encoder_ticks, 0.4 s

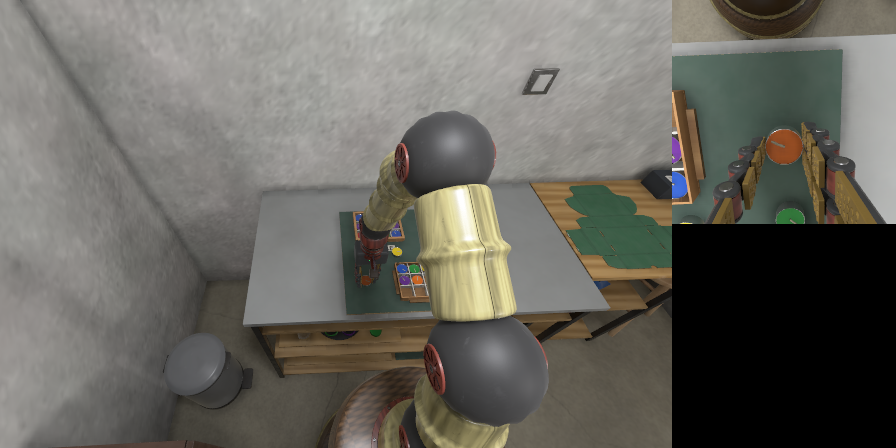R joints 11 14 37 106 1 23 4, 481 -81 72, 0 0 -100, 27 96 0, 35. Torso joints 236. Base. Camera 50 169 943, 60 -20 -77, -31 -95 0
2170,2203,2471,3252,2060,2312,2092,35,236,0,0,2048

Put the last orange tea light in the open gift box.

2307,2208,2465,3240,2056,2328,1959,32,236,0,0,2048
